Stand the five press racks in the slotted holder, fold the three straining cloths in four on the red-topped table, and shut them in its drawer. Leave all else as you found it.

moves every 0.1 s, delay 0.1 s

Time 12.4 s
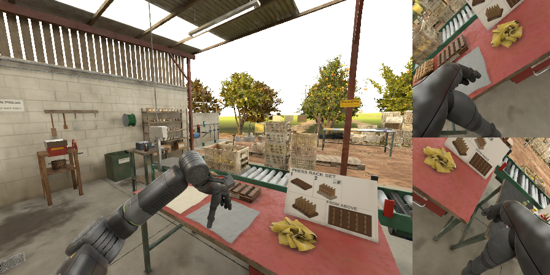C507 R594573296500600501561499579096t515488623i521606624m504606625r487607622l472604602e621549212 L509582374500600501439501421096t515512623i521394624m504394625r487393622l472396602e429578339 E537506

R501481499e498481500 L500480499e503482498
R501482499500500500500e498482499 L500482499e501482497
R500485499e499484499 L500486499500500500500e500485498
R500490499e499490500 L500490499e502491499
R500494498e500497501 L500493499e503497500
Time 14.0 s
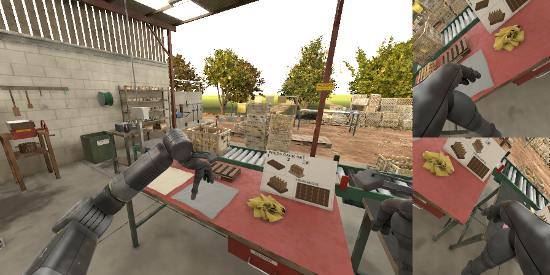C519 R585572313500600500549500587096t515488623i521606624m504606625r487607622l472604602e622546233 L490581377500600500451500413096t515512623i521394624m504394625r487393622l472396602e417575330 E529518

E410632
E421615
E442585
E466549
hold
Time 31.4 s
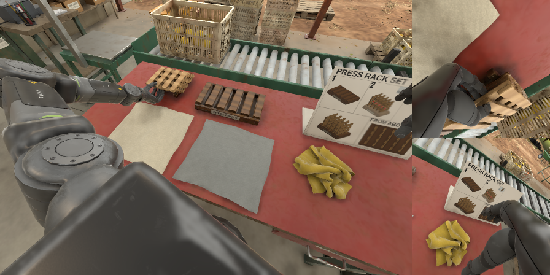C555 R597558305500600500561500579096t515488623i521606624m504606625r487607622l472604602e623533221 L432631424535500594500400500010t515467623i521443626m504441622r488442621l472441610e396554325 E537554

L501496498i498530485
L501492498
L500489498
L500487498
L501488497
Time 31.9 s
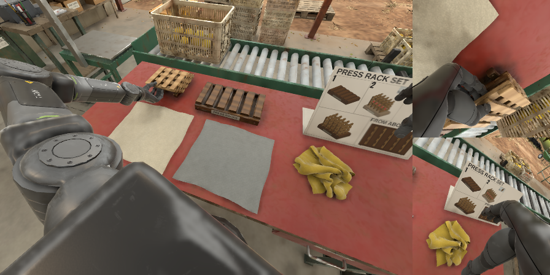C555 R597558305500600500561500579096t515488623i521606624m504606625r487607622l472604602e623533221 L432629424535500594500400500010t515467624i522443626m504441623r488442621l472444609e396553323 E537554

L501487498
L500487498
L501488499501500500500
L502491498
hold
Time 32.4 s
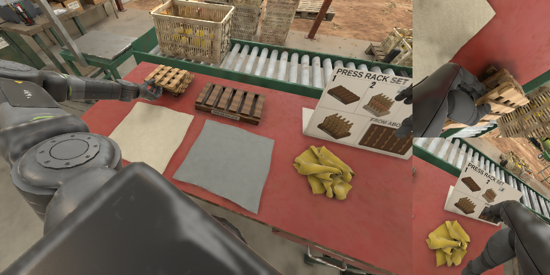C555 R597558305500600500561500579096t515488623i521606624m504606625r487607622l472604602e623533221 L432625423535500594500400500010t515467624i521443626m504441623r488442621l472444609e393552321 E537554

hold
hold
hold
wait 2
L501496500
L501495500
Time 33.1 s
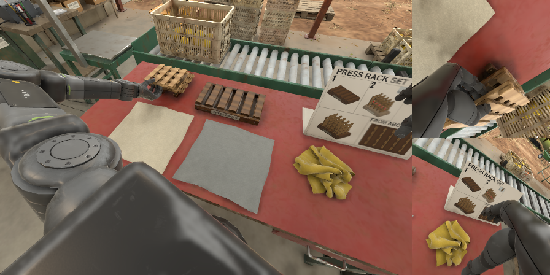C555 R597558305500600500561500579096t515488623i521606624m504606625r487607622l472604602e623533221 L432624423535500594500400500010t515467624i521443626m504441623r488442621l472444609e393551320 E537554

hold
hold
hold
L504489498502500502500
L509480495503500505500
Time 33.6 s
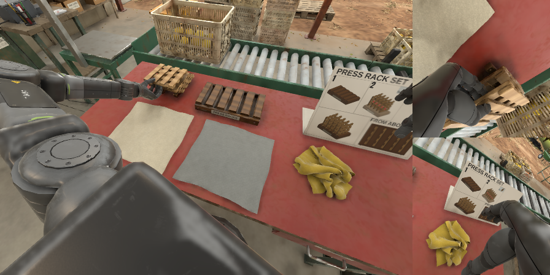C555 R597558305500600500561500579096t515488623i521606624m504606625r487607622l472604602e623533221 L432623423535500594500400500010t515467624i521443626m504441623r488442621l472444609e393551320 E537554

L516470492504499509500
L521465489505500512500
L524468489506500514500
L525476490506500514500
L526483491506500513500
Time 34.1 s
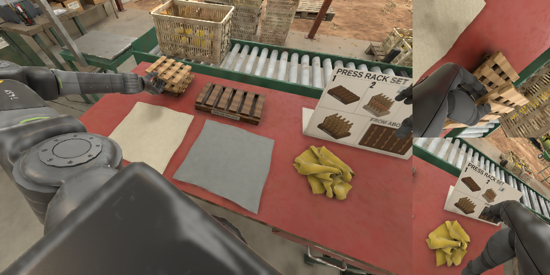C555 R597558305500600500561500579096t515488623i521606624m504606625r487607622l472604602e623533221 L439611419535500594517402494010t515467624i521443626m504441622r488442621l472444609e391549317 E537554

L526488492506500513500
L527490491506500513500
R501499499 L528491491506500513500
L529491491506500513500
L529492491506500513500i497531484m501504498r500506498l501501500
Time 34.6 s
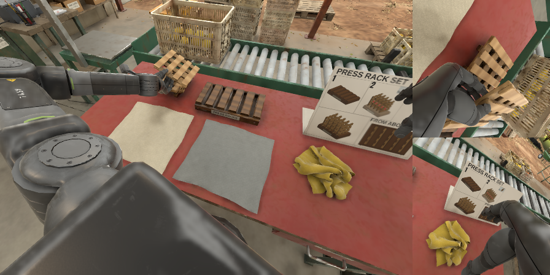C555 R597558305500600500561500579096t515488623i521606624m504606625r487607622l472604602e623533221 L453605414535500594540410485010t515467624i521443626m504442622r488442621l472444609e394551322 E537554

L529493490506500513500
L530494490505500514500
L531494491505499514500
L531494491506500513500e526510520
L531495490506500513500
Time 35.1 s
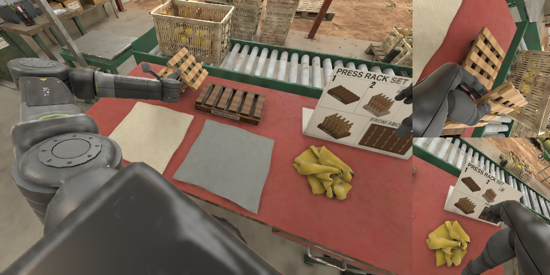C555 R597558305500600500561500579096t515488623i521606624m504606625r487607622l472604602e623533221 L468602410535500594561424478010t515468624i522443626m505442622r488442621l473445609e404557331 E537554

L532495490506500513500
L533496489506500513500
L533496489506500513500
L533497489506500513500
L533497489505500513500
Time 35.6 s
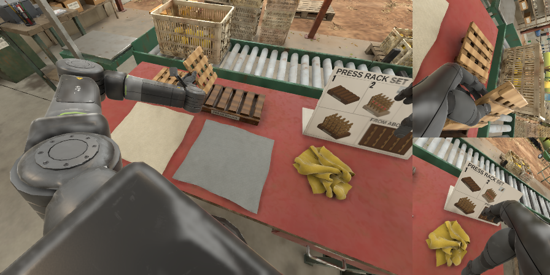C555 R597558305500600500561500579096t515488623i521606624m504606625r487607622l472604602e623533221 L484601405535500594577443471010t515468624i522443626m505442622r488442621l473445609e419563340 E537554

L534498489505500512500
L534498489505499510500
L535499488504499509500
L536500488504500508500e539506508
L537501487504500508500
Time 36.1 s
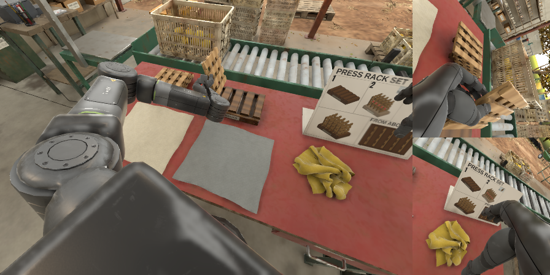C555 R597558305500600500561500579096t515488623i521606624m504606625r487607622l472604602e622533221 L501601400534500594587463468010t515468624i522443626m505442622r488442621l473445609e437569346 E537554

L537502487504500507500t506460478i497531483l499501500
L538503487503500507500
L539503487503500508500
L539504487503500508500l499499500
L540505487504500508500
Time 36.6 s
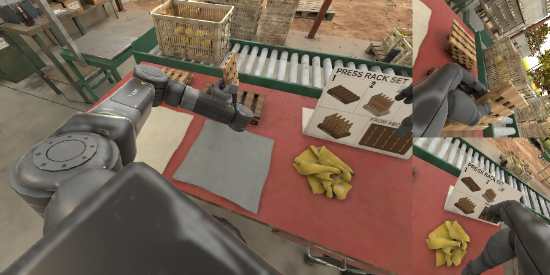C555 R597558305500600500561500579096t515488623i521606624m504606625r487607622l472604602e622532221 L520603394534500594591477467010t516467624i521443626m505442622r488443621l473445609e458573347 E537554

L541506487504500508500
L541506486503501507500
L541507486503501507500t506460479l501501500
L540508486503500507500
L533506489503500506500
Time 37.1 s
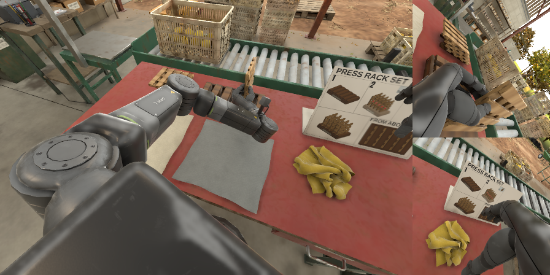C555 R597558305500600500561500579096t515488623i521606624m504606625r487607622l472604602e622532221 L542607388535500594593492465010t516467624i521443627m505442622r488443621l472444609e480577342 E537554

L524504491502500505500
L512501495
hold
hold
hold
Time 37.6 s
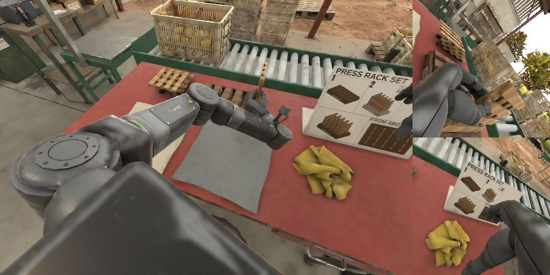C555 R597558305500600500561500579096t515488623i521606624m504606625r487607622l472604602e622532221 L552609384534500594594500466010t516467624i521443627m505442622r488443621l473444609e492580336 E537554

L499499500
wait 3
Lt504460479m499502499
L498500500
L497501500
hold
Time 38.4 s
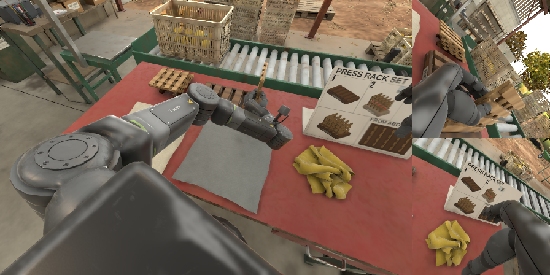C555 R597558305500600500561500579096t515488623i521606624m504606625r487607622l472604602e622532221 L552609384535500594594500465010t516467624i521443627m504442622r488443621l473444609e492580336 E537554

hold
hold
L499499499501500500500
L499500498502501500500
L498502498503501500500
L498503498504501499500
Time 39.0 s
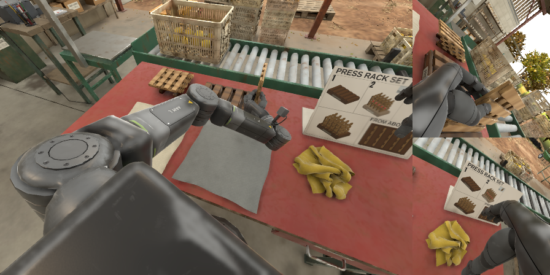C555 R597558305500600500561500579096t515488623i521606624m504606625r487607622l472604602e622532221 L552610384535499594594501465010t516467624i521443627m504442622r488443621l473444609e491580336 E537554

L498504498505501499500
L498504497505501500500
L497503497505501500500
L497503497505501500500
L498503498504501500500
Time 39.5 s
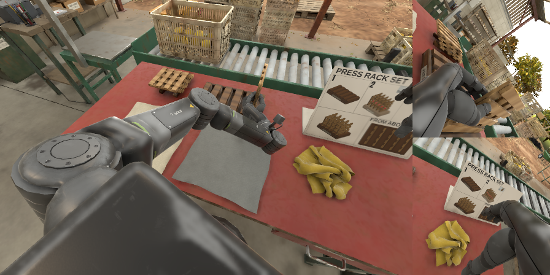C555 R597558305500600500561500579096t515488623i521606624m504606625r487607622l472604602e622532221 L551612383536491593593504464010t516467624i521443627m504442622r488443621l473444609e492583334 E537554

L499502498503500500500
L499500499502500499500
Lt503461479i497532482l501502499
hold
hold
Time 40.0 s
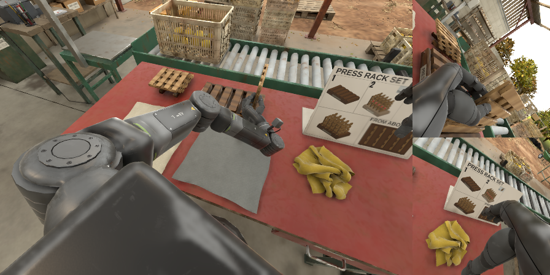C555 R597558305500600500561500579096t515488623i521606624m504606625r487607622l472604602e622532221 L551613383537488592593505463010t516467624i521443626m504442622r488443621l473444609e492584333 E537554

L498499500
L498500500
L498501500502500499500
L498503500
L498504500502499499500
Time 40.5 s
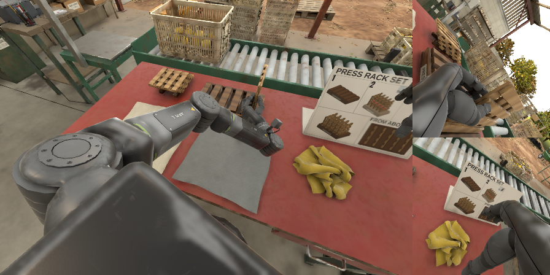C555 R597558305500600500561500579096t515488623i521606624m504606625r487607622l472604602e622532221 L551614383537487592593504463010t516467624i521443626m504442622r488443621l473444609e492585333 E537554

L498504500
L499504499501500500500
L499504499
L499504499
L499504500
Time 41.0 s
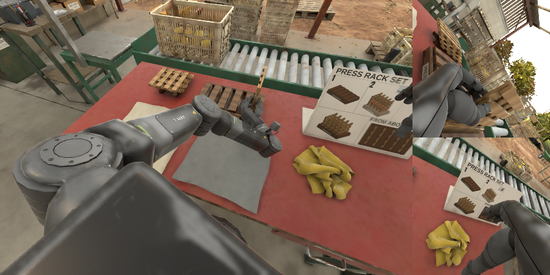C555 R597558305500600500561500579096t515488623i521606624m504606625r487607622l472604602e622532221 L551617383536486592593505464010t516467624i521443627m504442622r488443621l473444609e493587331 E537554

L499499500
L499498499t502461480i497533482m501502500l499501500
hold
hold
hold
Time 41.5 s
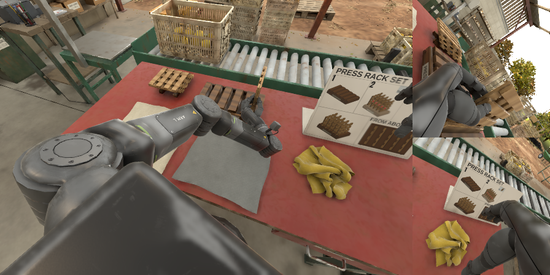C555 R597558305500600500561500579096t515488623i521606624m504606625r487607622l472604602e622533221 L551617383536486592593505464010t516467624i521443627m505442622r488443621l473444609e493587331 E537554

hold
hold
L499499500501500499500
L499499500502500499500
L500499500503500499500
L500498500503500499500
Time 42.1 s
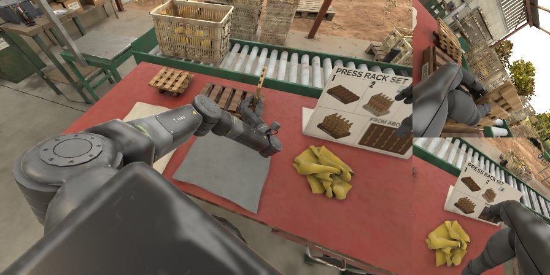C555 R597558305500600500561500579096t515488623i521606624m504606625r487607622l472604602e622532221 L551617383536485592593505464010t516467624i521443627m505442623r488443621l472444609e494587331 E537554

L499499500
hold
L499500500
L499501500
L499502500
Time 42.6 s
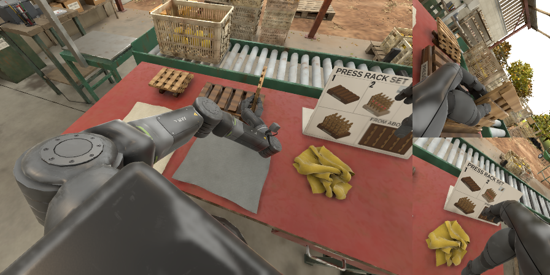C555 R597558305500600500561500579096t515488623i521606624m504606625r487607622l472604602e622532221 L551617383536483592593505464010t515467624i521443627m505442623r488443621l472444609e494588330 E537554

L499503499
L499503499
L499504499
L499504500
L499505500
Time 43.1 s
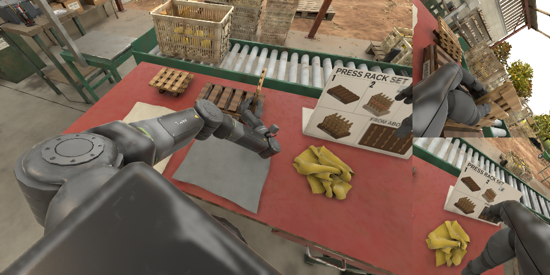C555 R597558305500600500561500579096t515488623i521606624m504606625r487607622l472604602e622532221 L551619383536483592593505464010t515467624i521443627m505442623r488443621l472444609e495589329 E537554

L498504500
L498504499
L499504499
L499505499
L499505499
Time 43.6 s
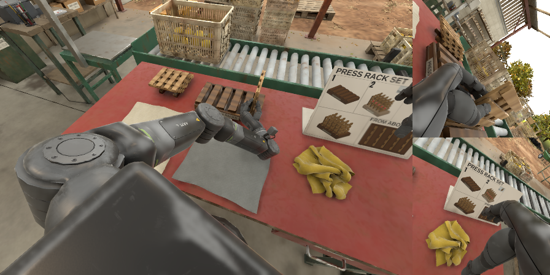C555 R597558305500600500561500579096t515488623i521606624m504606625r487607622l472604602e622532221 L551622383536483592593505464010t515467624i521443627m505442623r488443621l472444609e496591327 E537554

L499506499i498533481m500503498r501504499l501502499
L499499500500500500500
hold
hold
hold
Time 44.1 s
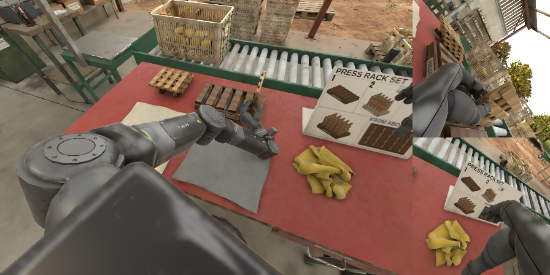C555 R597558305500600500561500579096t515488623i521606624m504606625r487607622l472604602e622533221 L551623384536482592593505464010t516467624i521443626m505442622r488443621l473444609e496592326 E537554

hold
hold
Lt501468486i498528486m500502499r500504499l501501500
L499499499t500487496i499511496m500501500r500501500
Lt500501500i500499500m500499500r500499500l500499500
hold
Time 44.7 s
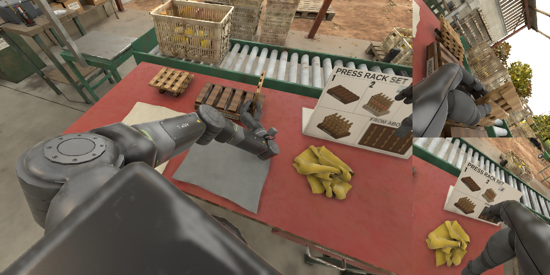C555 R597558305500600500561500579096t515488623i521606624m504606625r487607622l472604602e622532221 L551623383536482592593505464011t515468624i521443627m505442622r488443622l473444609e496592326 E537554

Lt500501500i500498500m500498500r500498500l500498500
Lt500501499i500498499m500497500r500497500l500497500
Lt500504499i500495499m500494500r500494500l500493500
Lt500509500i500485499m500487502r500490500l499487500
Li500487499m500487502r500489500l499487501
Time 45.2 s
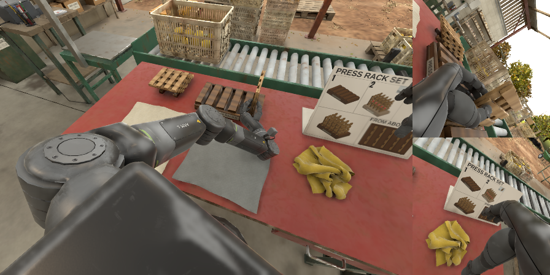C555 R597558305500600500561500579096t515488623i521606624m504606625r487607622l472604602e622532221 L551623383536482591593505464020t515472623i521438626m505436622r488438622l473438609e496592326 E537554

Li500492500m499491503r500491500l500489500
Li500499500m499498502
Lm500501501
Lm500502500
hold
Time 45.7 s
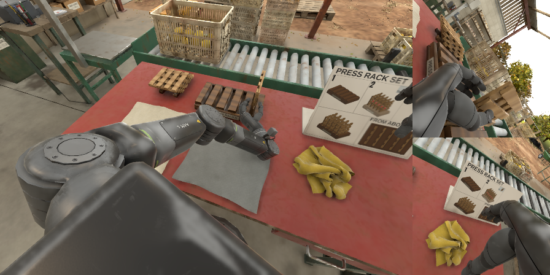C555 R597558305500600500561500579096t515488623i521606624m504606625r487607622l472604602e622532221 L551623383536482591593505464037t515479624i521427626m504427626r488427622l473425609e496592326 E537554

hold
hold
hold
hold
hold
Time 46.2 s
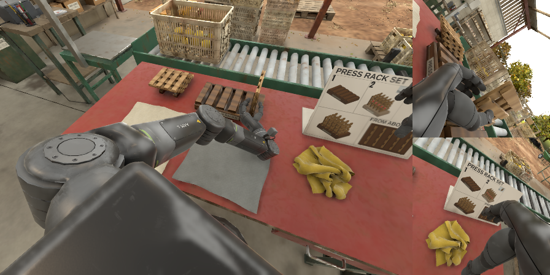C555 R597558305500600500561500579096t515488623i521606624m504606625r487607622l472604602e622532221 L551623383536482591593505464037t515479624i521427626m504427625r488427622l473425609e496592326 E537554

hold
hold
hold
hold
hold
hold
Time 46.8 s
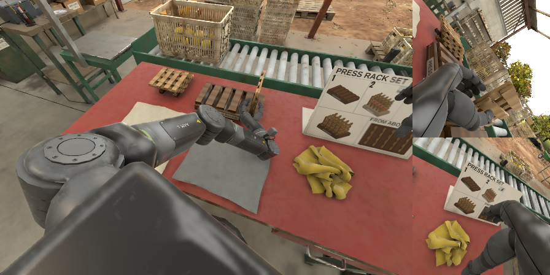C555 R597558305500600500561500579096t515488623i521606624m504606625r487607622l472604602e622532221 L551623383536482591593505464037t515479624i521427626m504427625r488427622l473425609e496592326 E537554

hold
L495498490
L493498480499500500500
L493499477498501499500e478519499
L491496482498500498500e471531493
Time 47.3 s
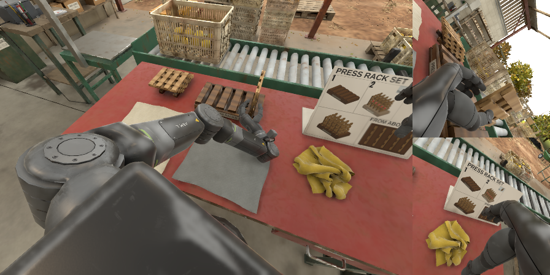C555 R597558305500600500561500579096t515488623i521606624m504606625r487607622l472604602e622532221 L550622380536483592593505464037t515479624i521427626m504427625r488427622l473425609e494592327 E537554

L486494487498499497500e470529492
L480491493495500495500e468517501
L472491500491500492500e461511507
L462490506489500490500e453506511
L455490510488500489500
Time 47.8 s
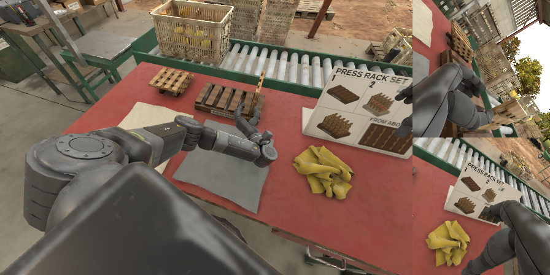C555 R597558305500600500561500579096t515488623i521606624m504606625r487607622l472604602e622532221 L542620374535489593593495464037t515479624i521427626m504427625r488427622l473425609e478602327 E537554

L453492512488501489500
L456495513490501489500
L459497513492500488500
L463498512494500486500
L463500512494500485500
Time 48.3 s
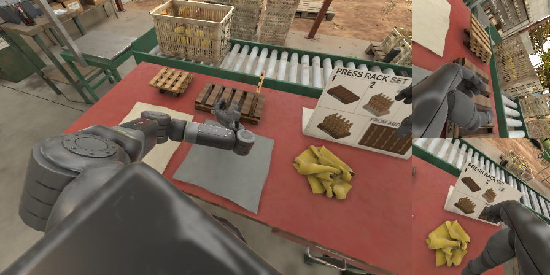C555 R597558305500600500561500579096t515488623i521606624m504606625r487607622l472604602e622533221 L520617380535500594589470466037t515479624i521427626m504427625r488427622l473425609e453601333 E537554

L463501512495500485500
L462501512495499485500
L462501512495500485500
L462502513494500485500
L462502513494500486500
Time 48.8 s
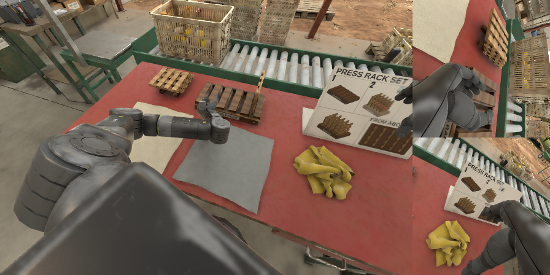C555 R597558305500600500561500579096t515488623i521606624m504606625r487607622l472604602e622533221 L501618387535500594578444471037t515479624i521427626m504427625r488427622l473425609e431595332 E537554

L463503512495500486500
L462503512495500485500
L463503513494500485500
L463503513494500485500
L463504513495500486500
